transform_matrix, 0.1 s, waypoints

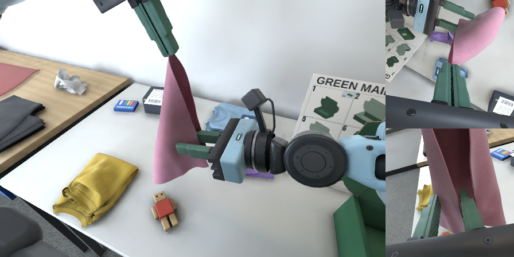R 444 144 1008, 6 95 -30, 100 -7 0, 28. L 465 183 1180, 19 -36 -91, -5 93 -38, 1. Base. Head 23 41. Camera 206 33 1274, 69 29 -66, 39 -92 0
right matrix: 0.024 0.998 0.064 0.444 0.304 -0.068 0.950 0.144 0.952 -0.004 -0.305 1.008; gripper: 0.028
left matrix: -0.981 -0.050 0.186 0.465 -0.115 0.925 -0.361 0.183 -0.154 -0.376 -0.914 1.180; gripper: 0.001
base: 0.000 0.000 0.000
head: 0.401 0.719

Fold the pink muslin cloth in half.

right matrix: 0.030 0.997 0.073 0.445 0.298 -0.079 0.951 0.144 0.954 -0.006 -0.300 1.006
left matrix: -0.981 -0.058 0.184 0.466 -0.122 0.924 -0.362 0.182 -0.149 -0.377 -0.914 1.180; gripper: 0.000
base: 0.000 0.000 -0.001
head: 0.391 0.722
